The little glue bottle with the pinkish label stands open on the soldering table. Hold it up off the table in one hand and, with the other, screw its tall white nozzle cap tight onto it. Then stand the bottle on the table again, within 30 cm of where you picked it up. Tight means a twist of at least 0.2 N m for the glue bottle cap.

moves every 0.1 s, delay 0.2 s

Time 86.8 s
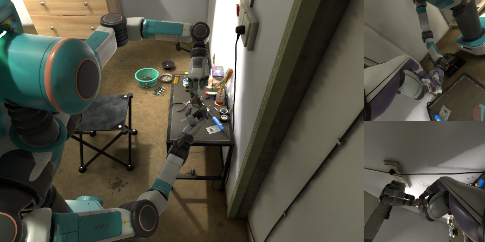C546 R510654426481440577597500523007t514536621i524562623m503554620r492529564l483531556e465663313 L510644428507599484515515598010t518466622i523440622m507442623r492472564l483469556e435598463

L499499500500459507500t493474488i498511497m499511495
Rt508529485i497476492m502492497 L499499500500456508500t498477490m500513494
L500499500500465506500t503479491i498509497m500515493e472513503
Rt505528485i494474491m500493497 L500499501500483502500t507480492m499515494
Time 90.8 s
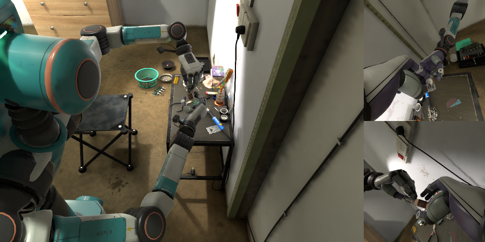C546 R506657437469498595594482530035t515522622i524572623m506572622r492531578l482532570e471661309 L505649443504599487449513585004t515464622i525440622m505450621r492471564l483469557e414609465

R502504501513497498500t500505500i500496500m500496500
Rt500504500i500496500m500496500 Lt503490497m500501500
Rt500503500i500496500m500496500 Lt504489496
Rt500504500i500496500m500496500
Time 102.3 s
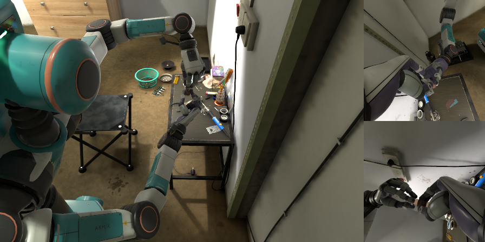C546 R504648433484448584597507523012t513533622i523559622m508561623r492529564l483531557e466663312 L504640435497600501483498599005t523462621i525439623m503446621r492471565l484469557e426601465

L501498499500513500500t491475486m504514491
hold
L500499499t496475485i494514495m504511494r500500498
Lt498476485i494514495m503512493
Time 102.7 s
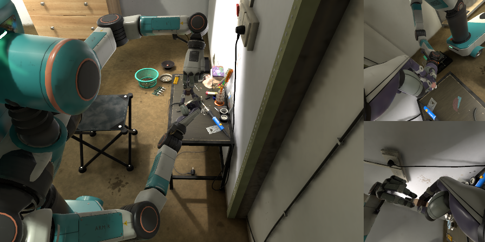C546 R504648433484447583597507523012t514533622i523559622m508561622r492529564l483531557e466663312 L504639435498600500514500599000t525457619i527442622m502446621r492471565l483469557e433598463

Lt495486492i495509497m501505496r500500501l500500502
Lt491509501i497493500m500485502r500500503l500500506
Lt487528504i499482501m501473505r499498510l500500510
Lt489533504i500481500m501468504r499499507l500500508
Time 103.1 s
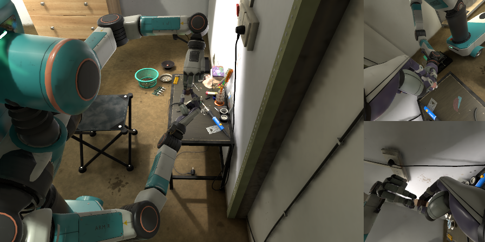C546 R504648433483447583597506524012t514534622i523559622m508561623r492529564l483531557e467663312 L504640435497600501514500599003t529459619i525436623m505446619r492471567l483469559e433598463

Rt508535481m497481490 Lt489528501i499484499m501477501
Lt495511499i499493499m500490499r500499503l500500502
Lt499501499m500498500r500499503l500499502
Lr500499503l500499502
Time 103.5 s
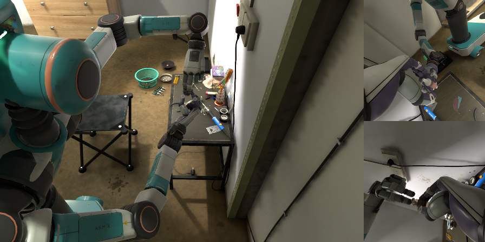C546 R504649433483448584597506523011t515533622i523559622m509561622r492529564l483531557e467663312 L504639435497600501514500599063t514493622i524415623m507414623r491470575l483469566e433598463

Lt500498500l500499504
hold
hold
L499499500
L497494499501499495500
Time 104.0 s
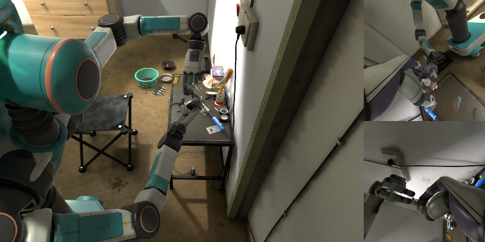C546 R504649433483448584597507523011t515533622i523559622m509561622r492529564l483531557e467663312 L504639435497600501514499599060t515490622i524415623m506415623r491469579l482468570e433598463

L494488498501497489500
L488485498501495479500
L483488497501493470500e439529503
L481492496501491465500e429534496
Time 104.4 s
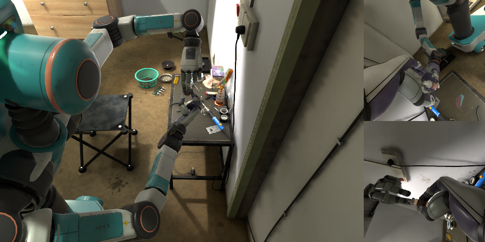C546 R504649433483448584597507524011t515533622i523559622m509561622r492529564l483531557e467663312 L502635434515599503509496599060t515490622i524415623m506415623r491469579l482468570e423602465

L482496495502491464500e429539487
L483499495502491465500
L484502495501491465500
Rt507535481i499488496m496481490 L486506496501492466500
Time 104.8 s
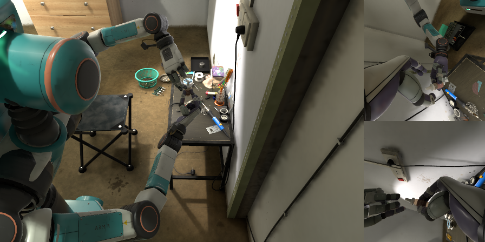C546 R504649433483448584597506523011t515533622i523559622m509561622r492529564l483531557e467663312 L496633433563577512492492599060t515490622i524415623m506415623r491469579l482468570e392620459

L489509497501493469500
L493509497501495477500
L496508498501496485500
L498505499500498493500
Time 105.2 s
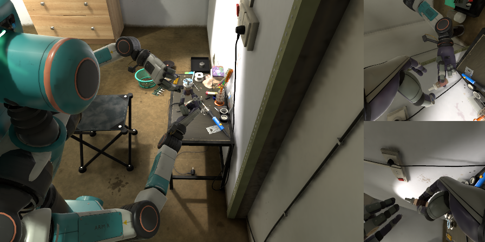C546 R504649433483448584597506523011t516533622i524559622m510561622r492529564l483531557e467663312 L492634432587545521479496598060t515490622i524415623m506415623r491469579l482468570e375637445

L499501500500500498500
hold
Rt507535481i497489497m495480490
L500500500
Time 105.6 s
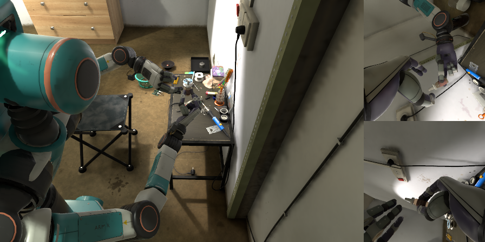C546 R504649433483448584597506523011t516533622i524559622m510561622r492529564l483531557e467663312 L492636431590536523476497597060t515490622i524415623m506415623r491469579l482468570e370645437

Lt500502500i499497500m500503499
Ri498487496m498483491 Lt500508501i497492499m499515497
Rt503535481m498485492 Lt500514501i494486498m499537482
Lt500517500i494485496m499539474
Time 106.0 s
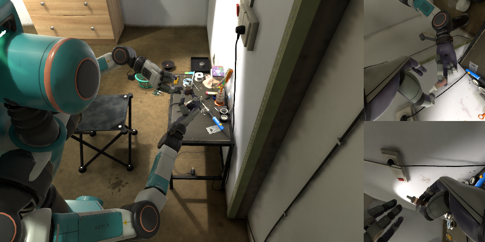C546 R504649433483448584597506523011t520534622i523561623m508559622r492529564l483531557e467663312 L492636431590536523476497597062t515493622i523411622m506420622r491469579l482468570e370644437

Li498490497m498529471
Rt500533482i497483495m501486493 Li498495498m500514481
Rt499532483m502487494 Li497499499m501506490
Rt498532483m501486493 Lm501502496
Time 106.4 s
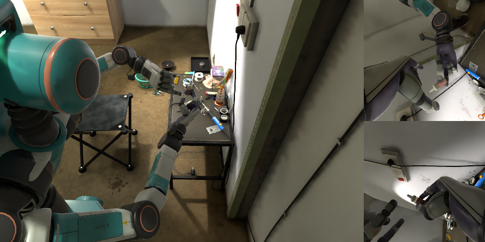C546 R504649433483448584597506523010t521536622i524563623m504559622r492529564l483531557e467663312 L492636431590536523476497597065t515509622i518397619m505462591r491469579l482468570e370644437

Rm499484492 Lt500499500i498501500
L501500500t500495500i499504502
L502500501499500500500t500492500i500507503
Rt497532483i498483495m499483491 L504501502t500490500i500509503
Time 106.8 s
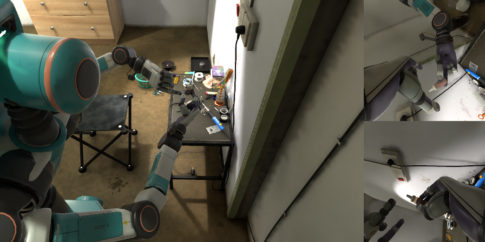C546 R504649433483448584597506523011t520535622i523563623m506560623r492529564l483531557e467663312 L492636431590536523476497597062t515508622i515398619m506464587r491469579l482468570e371644437

L506502502499500500500t500490500i500508502
L507502502498500500500t500489500i500508502
Ri497486496m495481490 L507502502t500490500i500509502
Ri497487496m494479488 L507502502498500500500t500491500i500510501
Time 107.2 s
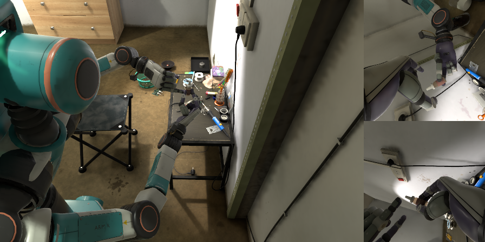C546 R504649433483448584597506523011t517535622i525561623m511561623r492529564l483531557e467663312 L495637432590537522476500597044t515495622i515409622m506464587r491469579l482468570e373645439

L507502502t500494500i500511501
L507502502499500500500t500495500i499511500
L507502503499500500500t500496500i499510500
L507502502498500500500t500495500i500506500
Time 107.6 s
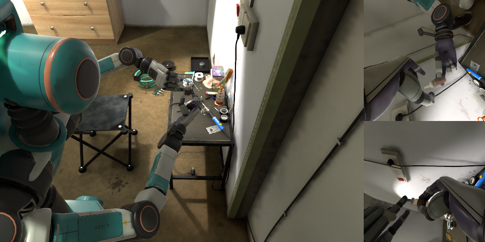C546 R504649433483448584597507523011t514535622i524560622m509562623r492529564l483531557e467663312 L498638433590537521476502597027t515486622i515423623m506464587r491469579l482468570e375645440

L506502502t500493500i500503500
Rt505532483i498488497 L506502503499500500500t500496500i500502500
L506502502498500500500t501499499i501506499m500500499r500500498l500499500
L504501501t500496500i500501500r500500499l500499501
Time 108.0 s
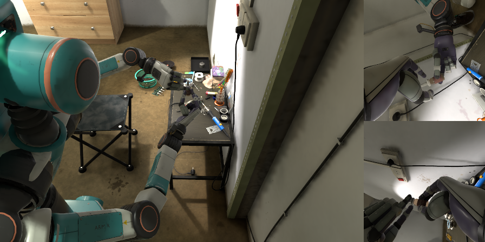C546 R504649433483448584597507523011t514535622i525560622m509562623r492529564l483531557e467663312 L501639435590538520476504597018t515479623i515429623m506464587r491469579l482468570e378645442

L502500501t500497500i500498500
Ll500500501
Li500499500
hold
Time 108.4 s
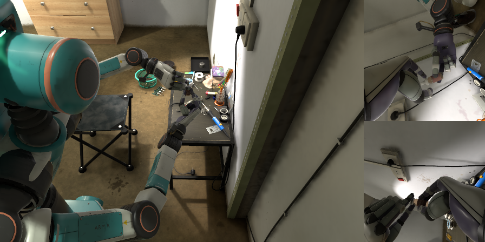C546 R504649433483448584597507523011t515535622i525560622m509562623r492529564l483531557e467663312 L502640435590538520476505597014t515476622i515430623m506464586r491468578l482468570e379645443

Rt505533482i497489497 Lm500500501
L500500500
hold
hold
L499499499t500498500i500501500
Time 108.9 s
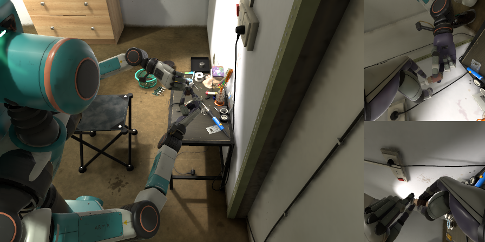C546 R504649433483448584597506523011t515535622i524560622m509562623r492529564l483531557e467663312 L502640435590538520476505597014t515476622i515430623m506464587r491468578l482468570e379645443

L498500499t500494500i500505500
hold
Lt499495500i500505500
Lt500495500i501505500
Rt506533482m496478488 Lt500495499i501505499
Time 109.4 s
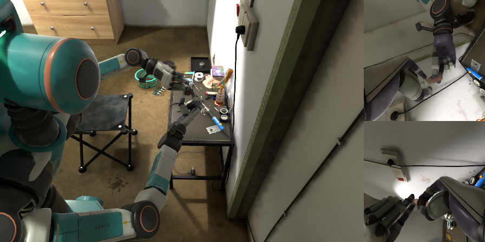C546 R504649433483448584597506523011t515535622i524560622m509562623r492529564l483531557e467663312 L502640435590538520476505597007t515471622i515434623m506464587r491468578l482468570e379645442

Lt500495500i499500500
Lt500496498i500504499m500500499
Rm498479489 Lt501491497i502511498m500501496r500501496l501500498
Lt502485494i503518495m500502496l501501496
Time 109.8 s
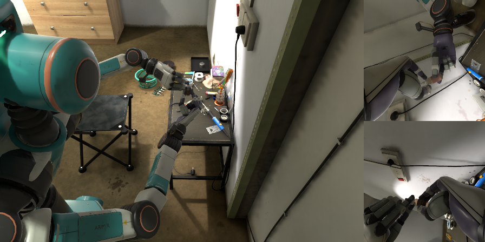C546 R504649433483448584597506523011t516534622i524560622m507561623r492529564l483531557e467663312 L502640435590538520476505597003t515467622i515435623m506464587r491468578l482468570e379645442

Rm499481490 Lt502484494i503518495m500502496r500501496l502501496
Rm500482491 Lm500502496r500501496l502501496
L499499499t501483494m500502496r500501496l502500496
Rm502484492 Lm500501496r500501496l501501496
